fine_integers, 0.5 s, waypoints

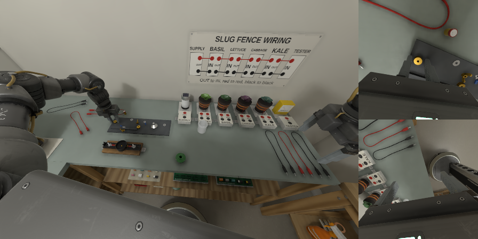R 428 -355 271, 0 0 -100, -100 -7 0, 110. L 519 553 22, 0 0 -100, 34 -94 0, 32. Base. Camera 126 19 613, 64 16 -75, 24 -97 0
42810,-35466,27082,-22943,21414,44,11000,51877,55308,2231,30941,5355,58,3232,0,0,0

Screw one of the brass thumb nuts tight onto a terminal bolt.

42814,-35464,27076,-22945,21435,-40,11000,51909,55333,2198,30940,5355,55,32,25,0,5
